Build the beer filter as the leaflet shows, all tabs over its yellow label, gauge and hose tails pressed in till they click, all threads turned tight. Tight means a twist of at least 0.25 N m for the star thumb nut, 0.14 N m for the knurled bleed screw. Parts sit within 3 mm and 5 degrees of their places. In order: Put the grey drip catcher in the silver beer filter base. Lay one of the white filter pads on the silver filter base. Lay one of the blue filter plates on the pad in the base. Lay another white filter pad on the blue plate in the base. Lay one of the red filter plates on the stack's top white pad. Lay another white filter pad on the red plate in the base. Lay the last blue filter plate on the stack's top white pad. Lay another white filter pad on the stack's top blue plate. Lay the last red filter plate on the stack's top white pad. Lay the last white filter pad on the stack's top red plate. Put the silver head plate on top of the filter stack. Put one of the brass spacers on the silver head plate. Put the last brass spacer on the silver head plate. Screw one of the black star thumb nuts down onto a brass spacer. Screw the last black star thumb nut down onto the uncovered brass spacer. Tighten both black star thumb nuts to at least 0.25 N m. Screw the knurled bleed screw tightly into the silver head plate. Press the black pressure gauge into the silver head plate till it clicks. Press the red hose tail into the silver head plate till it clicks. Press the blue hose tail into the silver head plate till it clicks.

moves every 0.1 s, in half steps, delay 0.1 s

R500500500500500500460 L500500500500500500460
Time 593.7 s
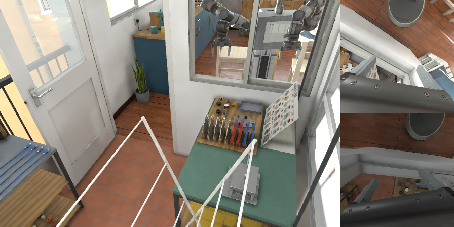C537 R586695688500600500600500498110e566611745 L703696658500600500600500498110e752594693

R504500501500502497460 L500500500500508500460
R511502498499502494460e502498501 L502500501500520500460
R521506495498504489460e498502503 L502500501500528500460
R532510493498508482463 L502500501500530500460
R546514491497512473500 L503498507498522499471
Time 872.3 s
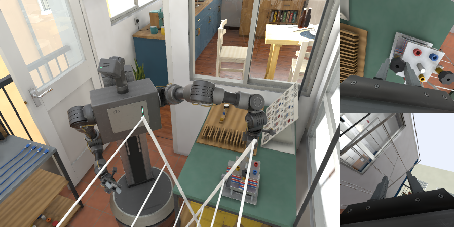C537 R413771444546444431427432506050e357775547 L590731463499600500460500408039e530645475

L503502500500604500500e498500499
L501502498500606500500e499498502
L501502498500604500500
L501502498500604500500e498502499
L501502498500606500500e500494503
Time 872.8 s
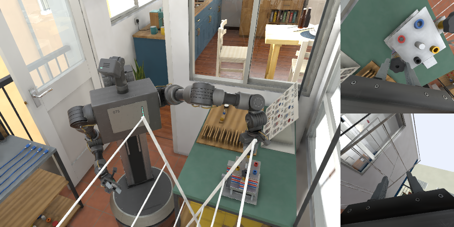C537 R413771444546444431427432506050e357775547 L590731463500600500400500491039e530647474

L501502498500606500500e500498500
L501502498500606500500e498502499
L500502497500608500500e500504497
L500502497499606502500e500500500
L500502497499606502500e500500500
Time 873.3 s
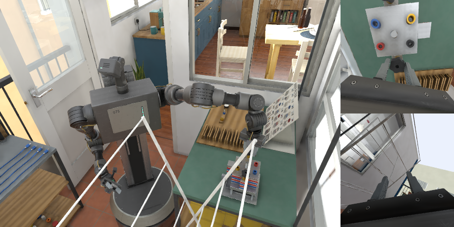C537 R413771444546444431427432506050e357775547 L590731463500600501430500572039e530647474

L498502499500606500500e502498501
L498502499500606500500
L498502499500606500500e500502500
L498502499500606500500e502496504
L498502499500604500500e502498501
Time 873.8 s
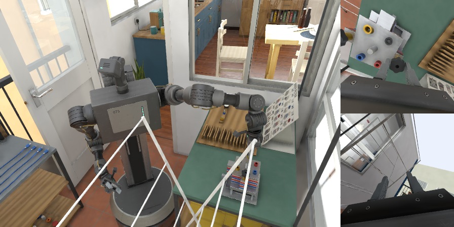C537 R413771444546444431427432506050e357775547 L590731463500600500521500598039e530647474

L500502500500588500500
L500502500500568500500
L500502500502540501500
hold
hold
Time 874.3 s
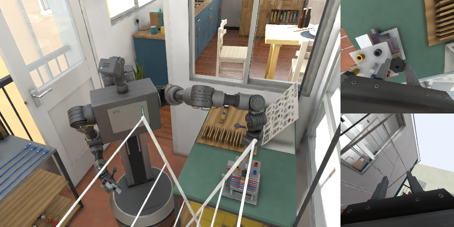C537 R413771444546444430427432506050e357775547 L590731463500600500579500561039e530648473

L500502500500480500510
L500502500500456500508
L500500500500432500500
L500498500500412500500e500478514
L499498502500402500500
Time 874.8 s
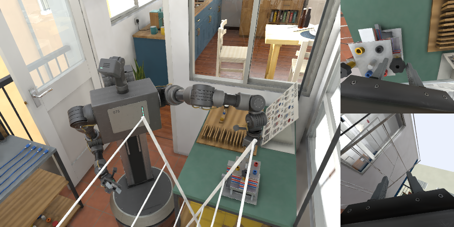C537 R413771444546444430427432506050e357775547 L590731463500600500551500586047e530646475

L499498502500402500500
L500500500500402500500e503476517
L501500498500402500500
L500500500500402500500
L499500502501404498500
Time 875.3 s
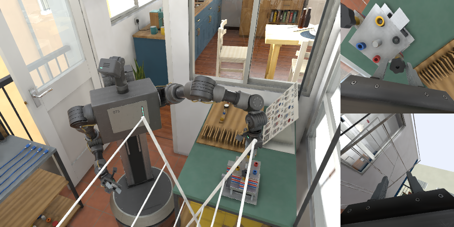C537 R413771444546444431427432506050e357774547 L590731463500600500462500592047e531640479

L500498500501404498500e503478520
L500498500498404499500
L500500500498418499500
L500500500500440500493
L498500499500478500500
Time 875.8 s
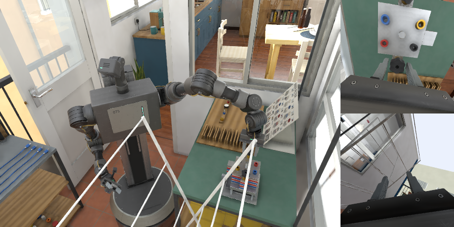C537 R413771444546444431427432506050e357775547 L590731463500600500406500534047e532636483

L500500500500518500500
L500500500500558500500
L500498500500586500500
L500500500500600500500e494516484
L500500500500602500493
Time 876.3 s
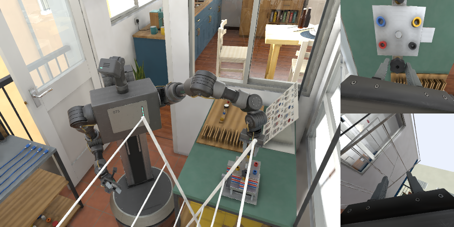C537 R413771444546444431427432506050e357775547 L590731463500600500422500562040e531638481

L502500501500602500500
L503500500500602500493
L503500500500602500504e498520486
L503500500500602500500
L503500500500602500500
